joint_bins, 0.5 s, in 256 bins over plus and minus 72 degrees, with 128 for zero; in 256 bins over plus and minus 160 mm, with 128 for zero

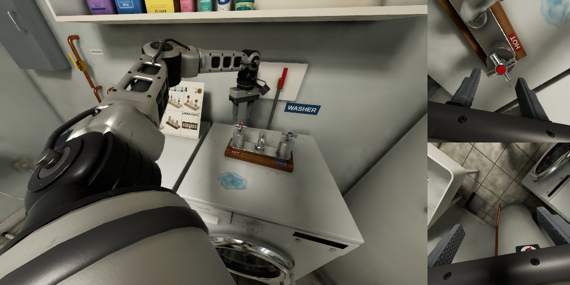R joints -12 133 39 94 -45 104 -151, 358 -310 420, 0 0 -100, 0 100 0, 110. L joints 116 56 -122 67 -73 87 -95, 504 449 191, 0 0 -100, -98 18 0, 54. Torso joints 439. Base. Head 55 38. Camera 90 70 475, 46 64 -61, 82 -58 0

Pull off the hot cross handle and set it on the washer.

128 128 128 128 128 128 128 255 120 130 128 133 126 118 131 124 128 128 128 128 128 128
